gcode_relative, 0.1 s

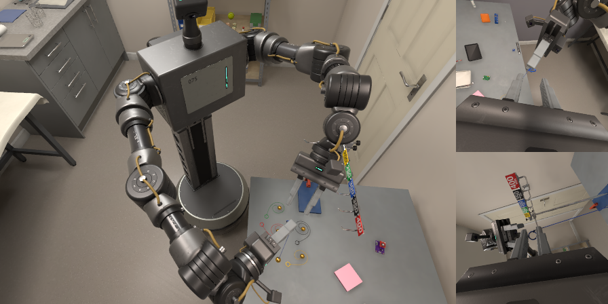R 694 -131 493, -7 99 -7, -4 -8 -100, 18. L 672 -84 526, 23 -64 -73, -91 -41 7, 36. Base. Camera 785 -365 1106, -49 33 -81, 58 81 -2

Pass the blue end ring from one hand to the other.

T1 G91 G1 X0.0 Y0.0 Z0.0 A0.0 B0.0 C0.0 S13.8
